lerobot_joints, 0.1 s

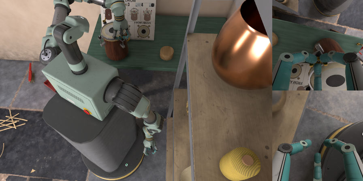R joints 17 19 -109 39 -134 46 117, 88 -315 333, -34 -25 -91, -28 95 -15, 36, tips 0 -26 146, 22 13 147, -22 13 147. L joints 114 29 -112 106 -99 89 -158, 474 126 989, 1 0 -100, -93 37 -1, 10, tips 0 14 132, 10 -5 129, -13 -7 131. Torso joints 338. Base. Camera -249 -478 1839, 43 31 -85, 53 -85 -4
{"right_j1.pos": 16.9, "right_j2.pos": 19.5, "right_j3.pos": -108.9, "right_j4.pos": 38.6, "right_j5.pos": -134.1, "right_j6.pos": 46.4, "right_j7.pos": 117.0, "right_grip.pos": 25, "right_thumb_x.pos": 0.0, "right_thumb_y.pos": -25.7, "right_thumb_z.pos": 146.4, "right_index_x.pos": 22.3, "right_index_y.pos": 12.9, "right_index_z.pos": 146.7, "right_middle_x.pos": -22.5, "right_middle_y.pos": 12.9, "right_middle_z.pos": 146.7, "left_j1.pos": 114.4, "left_j2.pos": 29.3, "left_j3.pos": -112.5, "left_j4.pos": 105.6, "left_j5.pos": -98.6, "left_j6.pos": 89.4, "left_j7.pos": -158.2, "left_grip.pos": 7, "left_thumb_x.pos": 0.0, "left_thumb_y.pos": 14.1, "left_thumb_z.pos": 131.6, "left_index_x.pos": 10.0, "left_index_y.pos": -4.7, "left_index_z.pos": 129.4, "left_middle_x.pos": -12.7, "left_middle_y.pos": -7.0, "left_middle_z.pos": 131.1, "t1.pos": 337.7, "forward.pos": 0.0, "left.pos": 0.0, "turn_left.pos": 0.0}

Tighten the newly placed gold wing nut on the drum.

{"right_j1.pos": 16.9, "right_j2.pos": 19.5, "right_j3.pos": -108.9, "right_j4.pos": 38.6, "right_j5.pos": -134.1, "right_j6.pos": 46.4, "right_j7.pos": 117.1, "right_grip.pos": 25, "right_thumb_x.pos": 0.0, "right_thumb_y.pos": -25.7, "right_thumb_z.pos": 147.0, "right_index_x.pos": 23.0, "right_index_y.pos": 13.0, "right_index_z.pos": 146.6, "right_middle_x.pos": -22.0, "right_middle_y.pos": 13.0, "right_middle_z.pos": 146.6, "left_j1.pos": 114.4, "left_j2.pos": 29.3, "left_j3.pos": -112.5, "left_j4.pos": 105.5, "left_j5.pos": -98.5, "left_j6.pos": 89.5, "left_j7.pos": -158.4, "left_grip.pos": 11, "left_thumb_x.pos": 0.0, "left_thumb_y.pos": 17.3, "left_thumb_z.pos": 131.6, "left_index_x.pos": 12.6, "left_index_y.pos": -6.4, "left_index_z.pos": 129.4, "left_middle_x.pos": -15.3, "left_middle_y.pos": -8.2, "left_middle_z.pos": 131.2, "t1.pos": 337.8, "forward.pos": 0.0, "left.pos": -0.1, "turn_left.pos": 0.0}
